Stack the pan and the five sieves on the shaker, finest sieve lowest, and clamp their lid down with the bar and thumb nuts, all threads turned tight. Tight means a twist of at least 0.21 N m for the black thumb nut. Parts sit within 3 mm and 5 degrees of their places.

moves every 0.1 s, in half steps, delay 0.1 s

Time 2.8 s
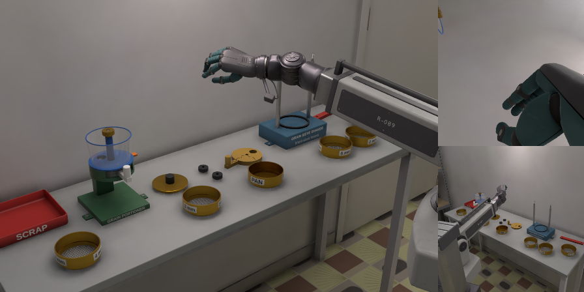C526 R496623598433553552427439469020t515530621i521565623m504565623r488565620l472568608e567614566

R544570501524468464500
R550572501522466465500
R558572500520466465500
R564570500518464467500
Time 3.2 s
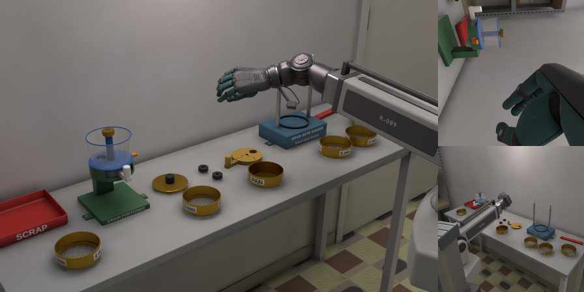C526 R507638597436561546426467441020t515530621i521565623m504565623r488565620l472568608e574617573

R570568498514462467500
R576566497512460467500
R580560499510458469500
R584556499506458472500
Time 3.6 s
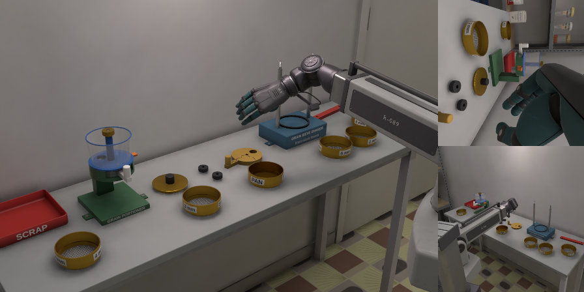C526 R524653596438570536442491419020t515530621i521565623m504565623r488565620l472568608e581620581

R574544499503464478500
R556532499501474482500
R534518500499484488500
R512506501
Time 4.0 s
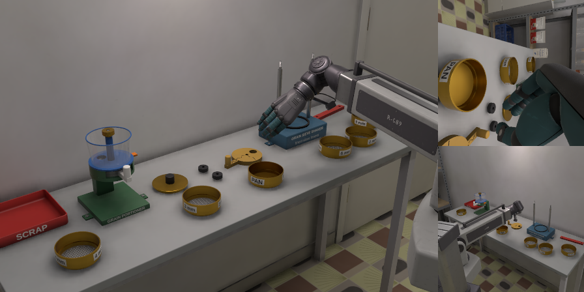C526 R538662594442578523463500407020t515530621i521565623m504565623r488565620l472568608e587623588

hold
hold
hold
hold
hold
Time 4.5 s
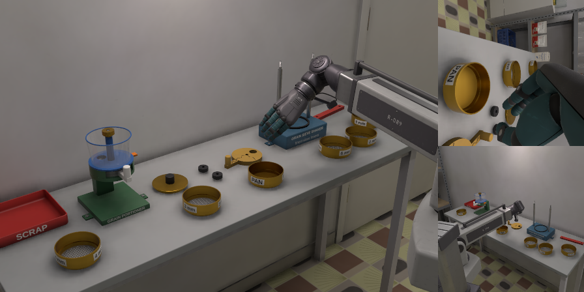C526 R539663594442579522464500407020t515530621i521565623m504565623r488565620l472568608e587623589

R496502502
hold
hold
R500504500t500499501i500499500m500499500r500498500l500499500
R500522500t500502501i500498500m500498500l500497500
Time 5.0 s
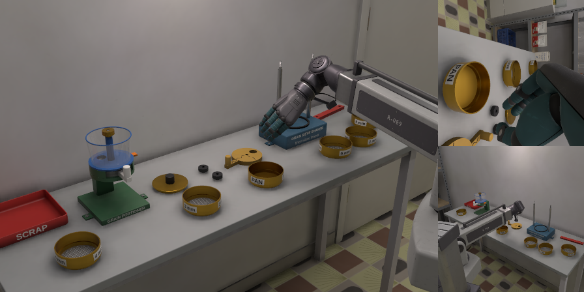C526 R539663595442579522464500407020t515530621i521565623m504565623r488565620l472568608e587623589

R500546498t500505499i500495499m500497499
R500568498t500501500i500499500m500499500l500499500
R502578498t500501500l500499500
R502574498
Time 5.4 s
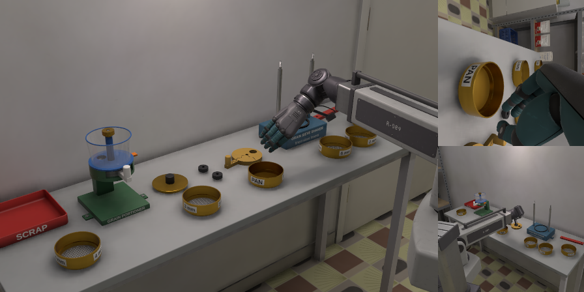C526 R539674594442579522464500407015t515533622i521562623m504563623r488563620l472565608e587630589

R500564498
R500550500
R500538502
R500520500
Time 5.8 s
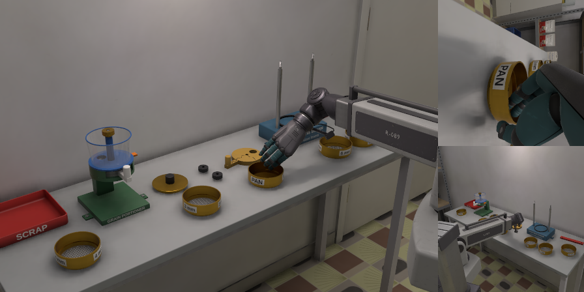C526 R539687594442579522464500407015t515533622i521563623m504563623r488563620l472565608e587642588

R498506500
hold
hold
Rt500507500i500494499m500495500r500505500l501507500
Rt502516496i500491498m500493498
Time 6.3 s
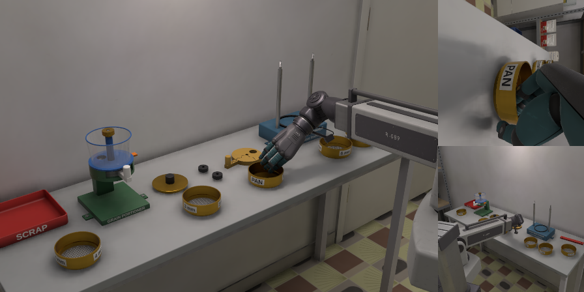C526 R539689594442579522464500407015t515533622i521563623m504563623r488564620l472565608e587644588

Rt502515496m500492498l501507500
Rt502512496i500495499m500492497l500505500
Rt503517492i500494498m500492497l500504500
Rt503521490m501491496
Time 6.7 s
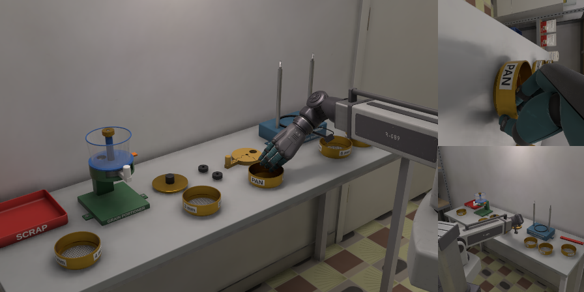C526 R539689594442579522464500407000t517542621i521557622m504556622r488568620l473574608e587644588

Rt503521489m501491495l500502500
Rt502522489
Rt502522488
Rt502522487
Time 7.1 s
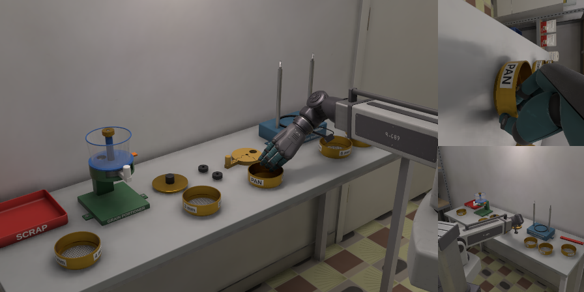C526 R539689594442579522464500407000t517544621i522557621m504557622r488568620l473576607e587644588

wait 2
R498486500
R498470500
R500464502
R500468502
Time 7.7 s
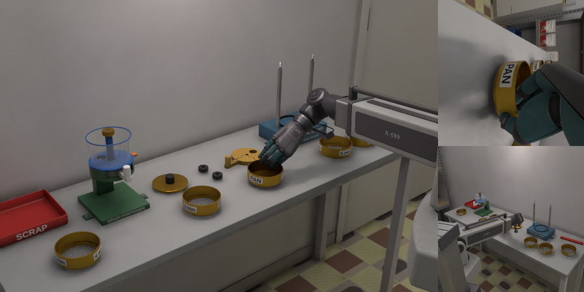C526 R539686594443579522464500407000t517545620i522558622m504557622r488568620l473576607e587641588

R498480500
R498494500
hold
hold
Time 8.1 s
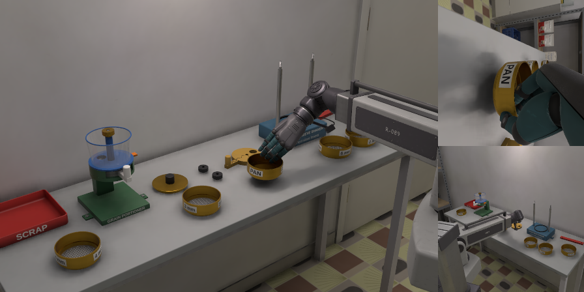C526 R539681594443579522464500407000t518546619i522558622m504557622r488568620l473576607e587638588

hold
R513482515500508500500
R530464530498518498500
R543462545498528498500
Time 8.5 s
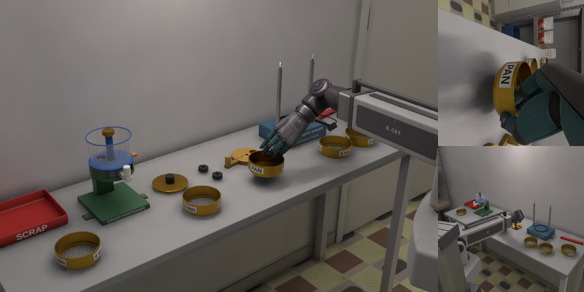C526 R541679596444579525460500408000t518546619i522558622m504557622r488568620l473576607e589637588

R551470555498536498500
R554478559498538496500
R554482561498538496500
R556482561498538496500
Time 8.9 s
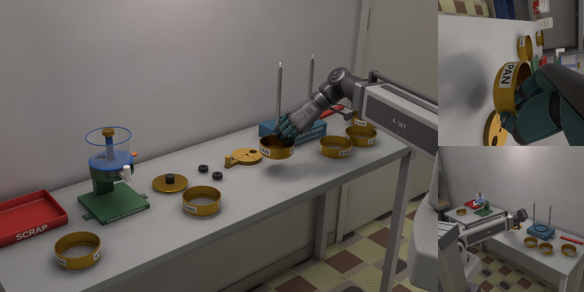C526 R553673608454581536438499422000t518546619i522558622m504557622r488568620l473576607e599631590

R554482561498538496500
R552482561498538496500
R552482561498538496500
R548482559498538496500
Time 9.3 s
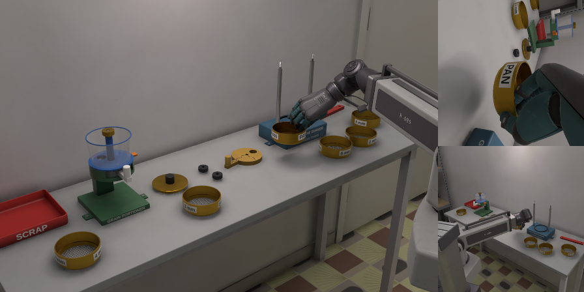C526 R566669622468583546418500443000t518546619i522559622m504557622r488568620l473576607e609627593

R543484555500536498500
R539484552500538498500
R535484548502538500500
R529486544504538500500
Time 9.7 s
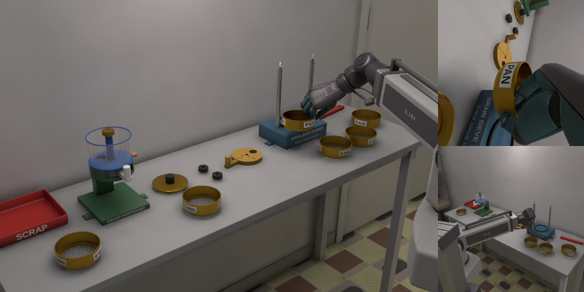C526 R576665634483584551405501468000t518546619i522559622m504557622r488568620l473576607e615623596

R523488541504538500500
R518490537506538500500
R514494535508536500500
R508502530508528500500
